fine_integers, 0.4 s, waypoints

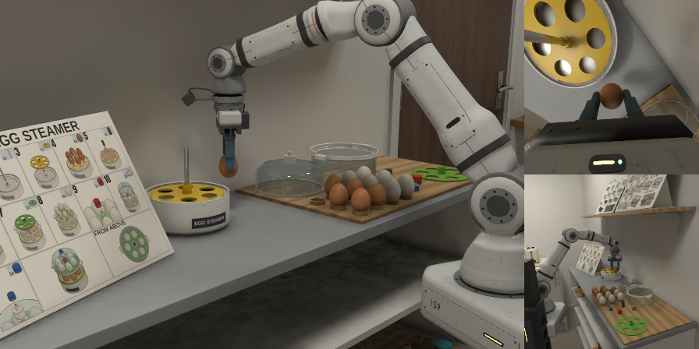R 400 -501 119, 0 1 -100, -29 -96 -1, 42. Base. Camera 998 974 477, -41 -88 -24, -91 42 0
40036,-50135,11853,-31007,4628,37,4217,0,0,0

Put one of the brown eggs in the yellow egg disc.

49685,-51558,12502,-31064,4381,-34,3733,10,-2,-5
